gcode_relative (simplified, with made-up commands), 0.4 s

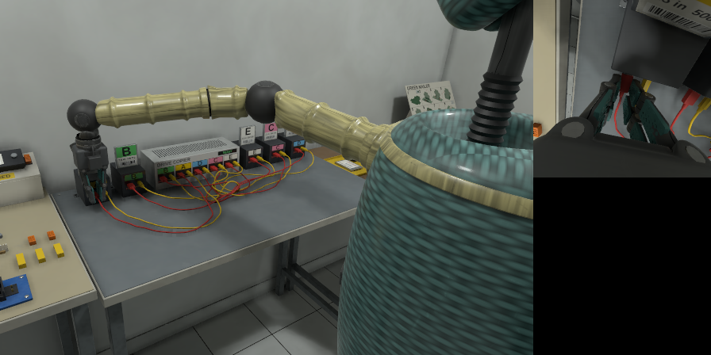R 959 -159 55, 0 0 -100, -49 -87 0, 16. Base. Camera 113 577 598, 36 -84 -41, -91 -42 6

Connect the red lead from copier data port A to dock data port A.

G91 G1 X8.0 Y-4.5 Z0.3 A0.0 B0.0 C0.0 S0.1
